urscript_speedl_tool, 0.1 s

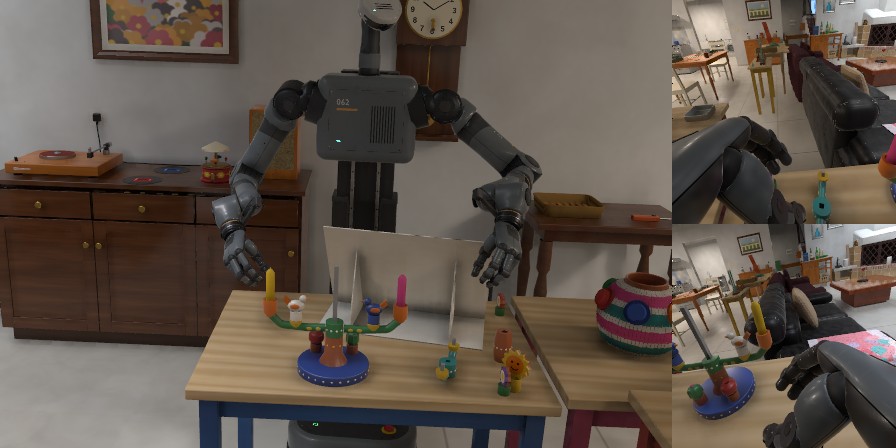R -165 601 1616, 68 69 -25, -34 -1 -94, 39, tips 17 19 124, 26 75 125, 6 75 125, -13 40 67. L 349 532 1479, -51 85 -15, -21 5 98, 44, tips 16 -17 124, 26 -77 125, 6 -77 125, -13 -40 66. Base. Camera 754, 1 28 96, 100 -3 0

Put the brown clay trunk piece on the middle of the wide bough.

speedl(in_tool([0.000, 0.000, 0.000, 0.00, 0.00, 0.00]), a=5) # right
rq_move(151) # right
set_thumb([0.000, 0.000, 0.000]) # right
set_index([0.000, 0.000, 0.000]) # right
set_middle([0.000, 0.000, 0.000]) # right
set_ring([0.000, 0.000, 0.000]) # right
speedl(in_tool([-0.233, 0.011, -0.004, -0.16, 0.05, 0.08]), a=5) # left
rq_move(118) # left
set_thumb([0.000, 0.011, 0.001]) # left
set_index([0.001, -0.009, 0.000]) # left
set_middle([0.000, -0.010, 0.000]) # left
set_ring([0.000, 0.000, 0.000]) # left
set_base([0.000, 0.000, 0.00])
